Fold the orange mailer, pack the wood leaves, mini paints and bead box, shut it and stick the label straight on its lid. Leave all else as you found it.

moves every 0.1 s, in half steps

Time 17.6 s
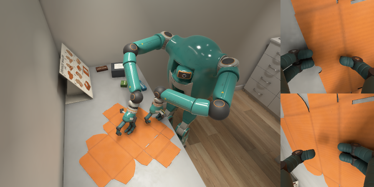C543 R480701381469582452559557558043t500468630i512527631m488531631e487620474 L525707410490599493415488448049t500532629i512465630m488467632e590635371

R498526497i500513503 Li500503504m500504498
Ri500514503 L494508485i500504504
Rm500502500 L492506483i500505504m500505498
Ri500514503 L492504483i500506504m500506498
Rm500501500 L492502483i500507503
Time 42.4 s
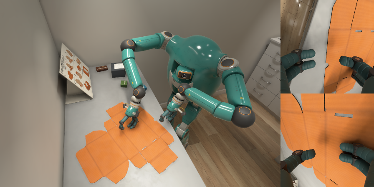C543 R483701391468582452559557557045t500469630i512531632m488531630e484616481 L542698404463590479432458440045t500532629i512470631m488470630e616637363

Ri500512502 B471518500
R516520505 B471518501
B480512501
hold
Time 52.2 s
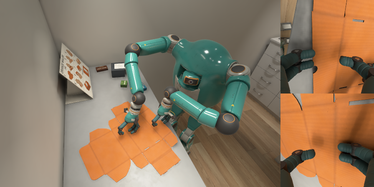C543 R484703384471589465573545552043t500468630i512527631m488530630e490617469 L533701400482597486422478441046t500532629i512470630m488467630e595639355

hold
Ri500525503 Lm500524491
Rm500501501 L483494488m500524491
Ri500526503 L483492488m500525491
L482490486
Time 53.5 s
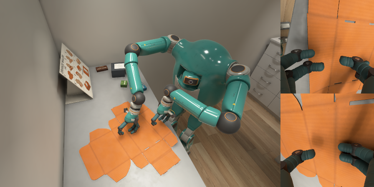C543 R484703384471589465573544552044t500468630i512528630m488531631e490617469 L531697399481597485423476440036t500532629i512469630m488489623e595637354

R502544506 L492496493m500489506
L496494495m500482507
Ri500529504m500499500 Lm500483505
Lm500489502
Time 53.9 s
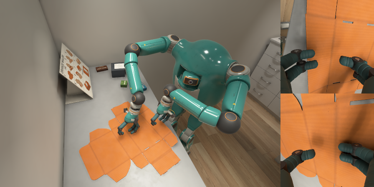C543 R484703384471589465573544552044t500468630i512529630m488531631e490617469 L531696398481597485424476440043t500532629i512469630m488473630e595636354

Li500500501m500495501
Rm500498500 L502502499
Ri500530504 L516508505498504501500
L531518514498508504500
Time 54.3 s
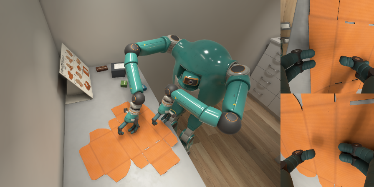C543 R484703384471589465573544552044t500468630i512528630m488530631e490617469 L534697399480597485423475442045t500532629i512469631m488470630e596636354

L529532515498506504500
L517542510498502504500
L504542502
L494532492498500501500
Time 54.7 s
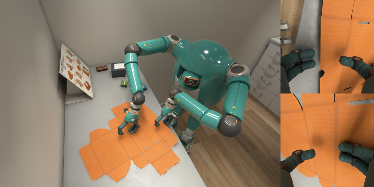C543 R484703384471589465573545552043t500468630i512529630m488530631e490617469 L537705401477596484422472444045t500532629i512469631m488470631e598641354

L488518474500500503500
L486506455505500506500
L496500435509500508500
Rm500501500 L508494428510500510500
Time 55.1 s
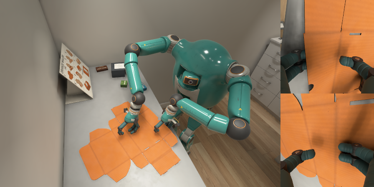C543 R484703384471589465573545552043t500468630i512529630m488530631e490617469 L536706391472595487424470443046t500532629i512469631m488469631e605641350

L502474446
L484456469
L469456479
L459464476i500502499
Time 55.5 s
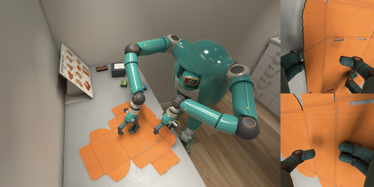C543 R484703384471589465573545552044t500468630i512529630m488530631e490617469 L533698384471595488424469442049t500532629i512467632m488466632e611636348

L453472471m500505498
L450484470i500504498
L451498472i500505498m500506497
L451506472m500507497
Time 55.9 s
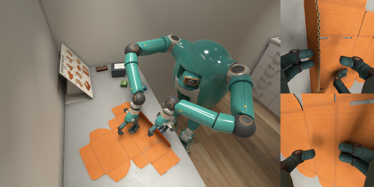C543 R484703384470589465573545552044t500468630i512529630m488530631e490617469 L524696378471595489424470442048t500532629i512466631m488467630e607635349

L455516474i500506498
Rm500501500 L462522476i500507498m500505499
L470524483i500507498m500502500
Rm500502500 L475522484i500508499m500499501
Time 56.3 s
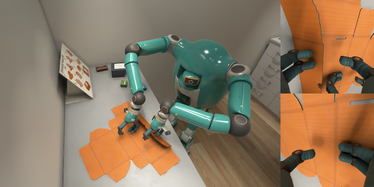C543 R484703384470589465573545552043t500468630i512529630m488530630e490617469 L519698375471595489424470442047t500532629i512465629m488471628e603636351

L478520487i500510500m500500502
Rm500502501 Li500511500m500500503
Li500512501m500500504
hold
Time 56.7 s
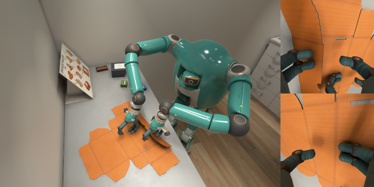C543 R484703384470589465573545552044t500468630i512528631m488530631e490617469 L518698374472595489424471442047t500532629i512465629m488470628e602636351

Li500513501m500500504
Li500514501m500499504
Li500515501m500499505
Li500516501
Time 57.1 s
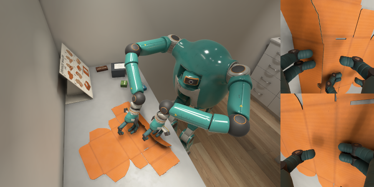C543 R484703384470589464573545552044t500468630i512528631m488530631e490617469 L519698374472595489424471442047t500532629i512465630m488470629e602636351

hold
Li500516499
Li500517499m500497503
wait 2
Li500517498m500496503
Rm500502501 Li500517498
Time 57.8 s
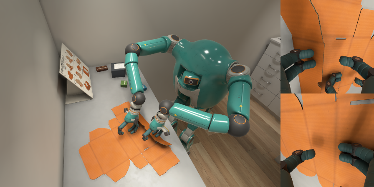C543 R484703384470589464573545552044t500468630i512528631m488530631e490617469 L518698374472595489424471442045t500532629i512468631m488470631e602636351

Li500517498m500496503
hold
Rm500502500 Lm500496502
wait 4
Li500514500
hold
Li500513500
hold
Lm500497501
Li500512500
Lm500498501
Li500512501
Li500511501m500499501
hold
Lm500500501
hold
Li500510502
Lm500501500
hold
Li500509502
Lm500502500
Li500509503
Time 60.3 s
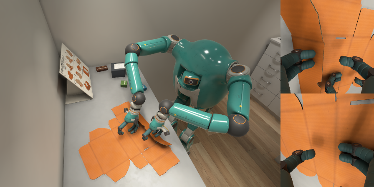C543 R484703384470588464573545551044t500468630i512528631m488530631e490617469 L518698375472595489424471442046t500532629i512470630m488468631e602636351

L491512492i500508503
L511478494503500498500m500503499
L538444497506502491500m500501499
L564432504509502488500i500504500
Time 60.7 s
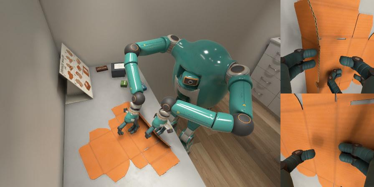C543 R484703384471589465573545552044t500468630i512529630m488531631e490617469 L524690375476597492423476441044t500532629i512471635m488470630e605633349

R505538506m500502501 L582440508509502486500
R505506506 L595466513510502487500i500503497e564466482
R510474510498500501500 L603496517513502488500i500495498
R533472523508502487500m500499500 L609508518513502488500i500493498
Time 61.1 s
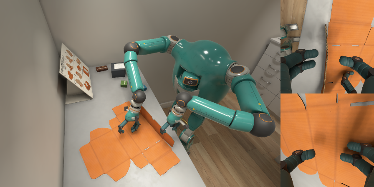C543 R486699385472590466574543552056t500468630i512552635m488532631e489615470 L545684378484599500421487441043t500532629i512474631m488470630e619626345

R558488534519502473500i500507500 L603508517512502489500i500494499
R566502538525500466500i500483497m500498499 L564508512
R561510534523498467500i500479496e500508500 L522508506504500495500
R542524526518500474500i500481496e500516497
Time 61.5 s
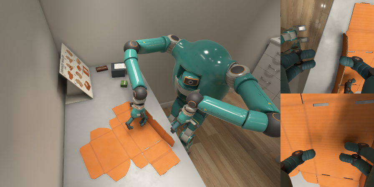C543 R499699393493598482580516557048t500469630i512537632m488531631e489614472 L556684380488599504420492441045t500532629i512470630m488470630e630625344

R528536517512500483500e502526493
R516540511e500526493
R507532502502500496500e501520494
R501534502
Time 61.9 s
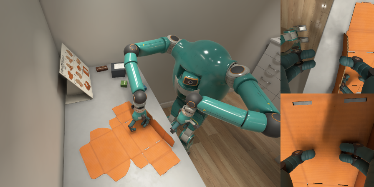C543 R502706395499599486581509558045t500468630i512531631m488531631e489618470 L556685380488599504420493441045t500532629i512470630m488470630e630625344

R499526498500500500500
R498530501
R498532501
R496532501i500501504
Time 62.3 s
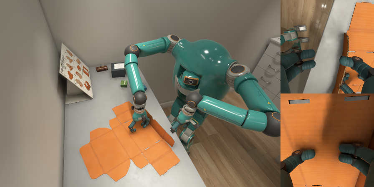C543 R503707395500599487581508558043t500468630i512529626m488529628e489620470 L557685381488599504420493441045t500532629i512470630m488470630e630625344

Ri500502506m500502503
Rt500499501i500503506m500501503
Rt500504499i500499504m500498502
Rt500506498i500497503m500497501
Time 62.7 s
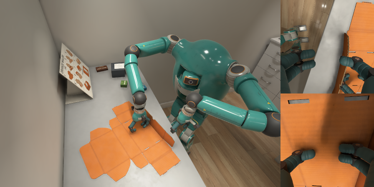C543 R503707395500599487581507558041t500470629i512528626m488528628e489620470 L557685381488599504420493441045t500532629i512470630m488470630e630625344

Rt500504498i500498503m500498501
Rt500501500i500500504m500500502 L496502495
Rt500496501i500504506m500504503 L495502494
Ri500505507m500505504 L494502495
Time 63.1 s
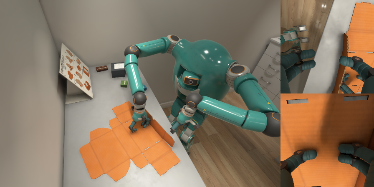C543 R503708395500599487581507558040t500471629i512528625m488528628e489621470 L556685380488599504420493441045t500532629i512470630m488470630e630625344

Rt500496501i500505508m500505505
Ri500505509m500505505
Ri500505509m500505505
Ri500506509m500505505 L505512496
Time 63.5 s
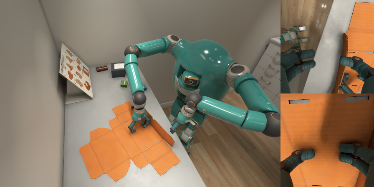C543 R503707395500599487581507558044t500468629i512529627m488529629e489620470 L556685380488599504420493441045t500532629i512470630m488470630e629625344

Ri500506509 L522538499500504500500
Ri500506509m500505505 L532562499
Ri500507510m500506505 L522574499
L496566491
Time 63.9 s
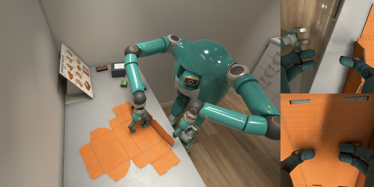C543 R503707395500599487581507558044t500468629i512529629m488529630e489620470 L561698380488599504419493442045t500532629i512470630m488470630e634630344

Ri500508509 L461540469
Ri500508509 L438516454
Ri500509510m500507504 L428504454e451504505
L421502469
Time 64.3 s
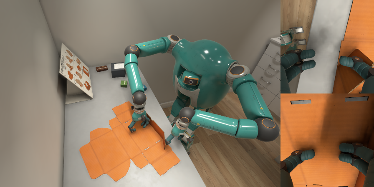C543 R502706395500599487581507558045t500468629i512530630m488530631e489620470 L549702372488599504419493442045t500532629i512470630m488470630e627634345

Ri500509509m500507503 L415500494
R498536501i500509509 L419502516
Ri500510509 L432500526500502500500
L447502530
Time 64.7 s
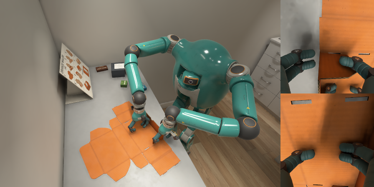C543 R502706395500599488581507558045t500468629i512530630m488530631e489620470 L533701376489599505418493443045t500532629i512470630m488470630e611636348

Rm500507502 L461502527t500500501
Ri500510509 L472502519
L483500508
hold
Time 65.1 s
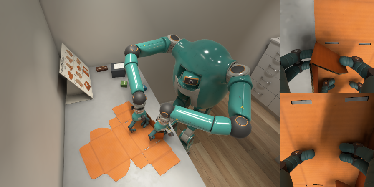C543 R502706395500599488581507558046t500468629i512530630m488531631e489620470 L529701380489599505418493443046t500532630i512468631m488469631e605638350

Ri500511509m500506502 L496502498
Li500502500
Rm500506501 L496500501t500495498i500506498m500505498
L493498508t500489496i500511497m500511497
Rm500505501 L492496513t500484494i500515495m500515495
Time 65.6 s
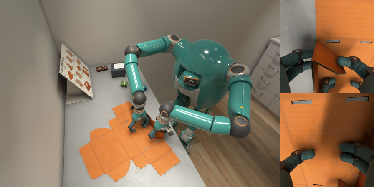C543 R502706395500599488581507558046t500468629i512531630m488532631e489620470 L529701381489599505418493443035t500525628i512473630m488473629e604638350

L491496514i500513495
Rm500504501 L491498512t500490496i500515495m500514495
L490498507t500494499i500513496m500513496
Ri500511509m500503501 L494498505t500495500i500513496m500513496
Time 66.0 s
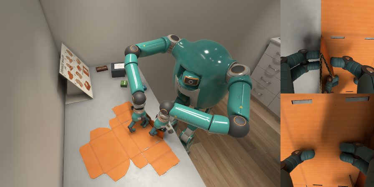C543 R502706395500599488581507558046t500468629i512531630m488532631e490620470 L529701384489599505418493443014t500513624i512482628m488482627e603638351

Rt500501500 L495498504t500495500i500512496m500512496
L497498502t500494499i500512496m500512496
L498498501t500494499i500512497m500512497
L498498501t500494499i500512497m500512497
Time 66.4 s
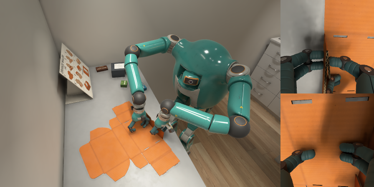C543 R502707395500599488581507558045t500468629i512530630m488532631e490620469 L530701385488599504418493443005t500510625i512487628m488487628e604638351

Rm500503501 L501500502t500493497i500512495m500512495
Rm500502500 L502502503t500491496i500513494m500513494
Ri500512509 L502502503t500490495i500513493m500513493
hold
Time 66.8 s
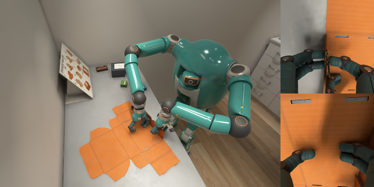C543 R502707395500599488581507558045t500469629i512530629m488532630e490620470 L531700386488599504418493443004t500510627i512489630m488489630e604637350

Ri500513509 Lt500491496i500511493m500512493
Lt500492497i500510494m500511494
Rm500501501 Lt500493498m500510495
Lt500494498i500509495
L498506501t500495498i500508495m500508495
Ri500514509 L498512501t500495499i500507496
Rm500500501 L498518501
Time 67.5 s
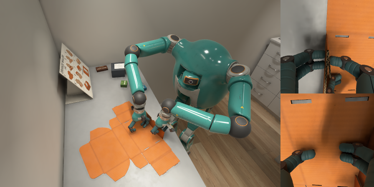C543 R502707395500599488581507558045t500469629i512530629m488532630e490620470 L531701386488599504418492443004t500511628i512490629m488490629e604638350

L498520501t500495499m500507496
hold
Rm500500501 Lt500493497
hold
Ri500515509m500499501 Lt500492497
hold
R497516500 L497518500t500492496
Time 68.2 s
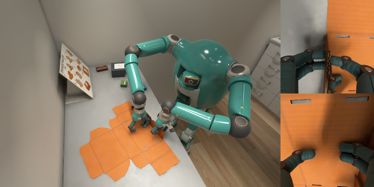C543 R502707395500599488581507558044t500469629i512529629m488531630e490620470 L531701386488599504418492443004t500512628i512491628m488491628e604638350

R493468498 L498520501m500507498
R492420499e493446520 L500520500t500491494i500507498
R492386509495500504500i500502500e493424533 L501518502t500490494i500508497
R494396535495502506500i500491494m500500499e489428551 Lm500508497
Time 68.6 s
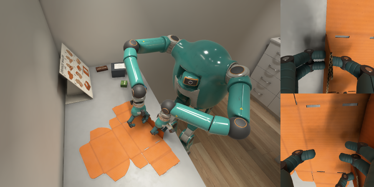C543 R501692396499599487581509558050t500469630i512542637m488531631e488611473 L531702386488599505418493443005t500512627i512490628m488490628e604639350

R494432575494504509500i500489494e479436579 L501520502t500489495
R495468606494504512500e473446601 Lt500490495
R498484620494504512500i500496498e475458609 L501524502
R508490617496502508500e483468603
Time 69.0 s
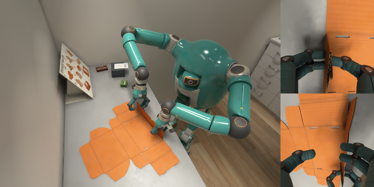C543 R500681416489598481581520555045t500469629i512532631m488530630e483598493 L530702386488599504419492443005t500512627i512490628m488490628e604639350

R531508610500500500500e490484583 L501524502
R550526600506500491500
R562540588511498484500 Lt500489494i500509497m500509497
R560560573511498482500 L501526502
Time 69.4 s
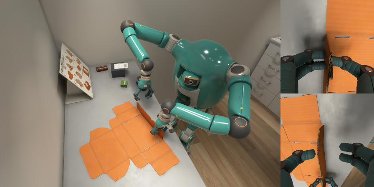C543 R510685439493598483582515555045t500469629i512531631m488531630e481597509 L530702386487599504419492443005t500512627i512490628m488490628e604639350

R543586547509498486500
R514590519e487548477
R474556489e494528482 Lt500488494
R445520467e498512491 Lm500510496
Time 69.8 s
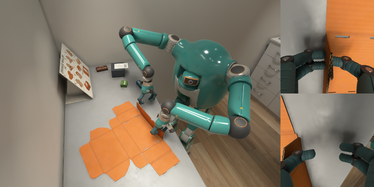C543 R515700445500599487582508556045t500469629i512531631m488531630e478606506 L530702386488599505419492442005t500512627i512490628m488490628e604639350

R438504454e500506487 Li500510496
R445502441e503506470
R465502424t500499500
R484502416
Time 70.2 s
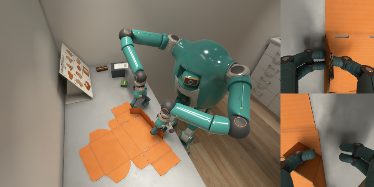C543 R503700432500599487582508556044t500469629i512531631m488531630e479607500 L530702385488599504419492442005t500512627i512490628m488490628e604639350

R502502426
R513502440t500498500 L504524502
R513502455
R509502466
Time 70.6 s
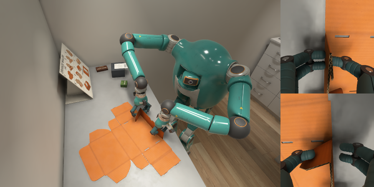C543 R505700418500599487582507556046t500468629i512531631m488531630e481610489 L530702386488599504419492442005t500512627i512490628m488490628e604639350

R504502482
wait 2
Rt500501501
hold
R496500498
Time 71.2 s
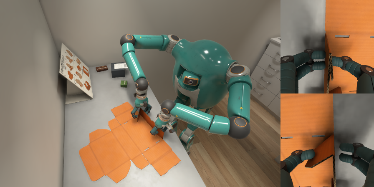C543 R505700416500599487582508556046t500468630i512531631m488531630e482610487 L530702386487599504419492442005t500512627i512490628m488490628e604639350

Rt500501500
hold
hold
R500500490t500498500i500495500m500495500
R502498483
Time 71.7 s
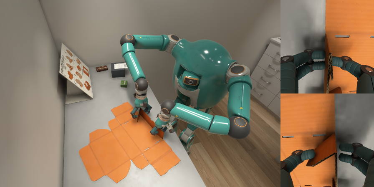C543 R505700415500599487582508556044t500468630i512530631m488530630e482610486 L530702386487599504419492442005t500512627i512490628m488490628e604639350

R508498484i500495500m500495500e508494484
R512500489i500495500m500495500
R511500494i500495500m500495500
R509502498i500495500m500495500
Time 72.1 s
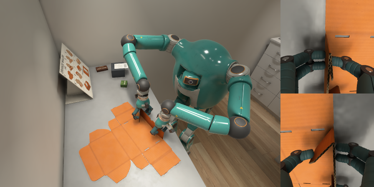C543 R508700413500599487582508556039t500466630i512523631m488522630e483610484 L530702386487599504419492442005t500512627i512490628m488490628e604639351

R506502501i500495500m500495500
R505502504i500495500m500495500
R506502505i500495500m500495500
R506502505i500495500m500495500
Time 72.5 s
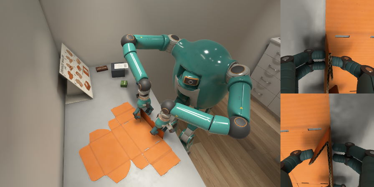C543 R509700414500599487582508556034t500466630i512517631m488517630e484609484 L530702386487599504419492442005t500512627i512490628m488490628e604639350

R505502504i500495500m500495500
R505502504t500500501i500495500m500495501
R505502504i500499500m500501500
Rt500505499i500498498m500498498
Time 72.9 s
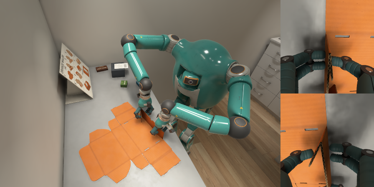C543 R511700415500599487582508556030t500465631i512513631m488513631e483609484 L530702386487599504419492442005t500512627i512490628m488490628e604639350

R500500500t500512497i500494496m500494496
Rt500518493i500489494m500489494
Rt500516493i500490494m500490494
R499502498t500515493i500487496m500487496
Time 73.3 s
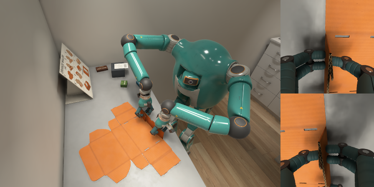C543 R511700415500599487582507556006t500482625i512504626m488505626e483609484 L530702386487599504419492442005t500512627i512490628m488491628e604639350

Rt500507498i500491498m500490498
Rt500505499i500491499m500491499
Rt500507496i500491496m500491496
Rt500508496m500492496
Rt500506497i500494497m500494497
Rt500504499i500495498m500495498
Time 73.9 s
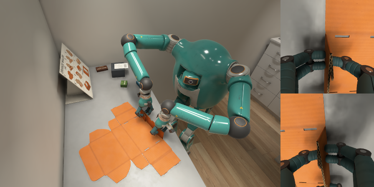C543 R511699416500599487582507557005t500481628i512502628m488503628e483609484 L530702386487599504419492442005t500512627i512490628m488491628e604639351

Rt500502499i500496498m500496498
Rt500501500i500497499m500497499
Rt500501500i500498499
Rt500501500m500498500
Rt500500501i500498500
hold
R499502498i500499500
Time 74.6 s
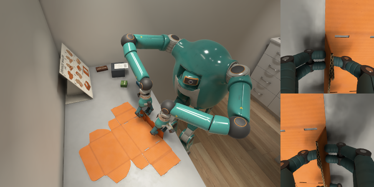C543 R511699415500599487582508556006t500479629i512503628m488503629e483609484 L530702385487599504419492442005t500512627i512490628m488491628e604639351

Rt500500499m500499499
Rt500505499i500495499m500495499
hold
R499502498
Ri500495498m500495498
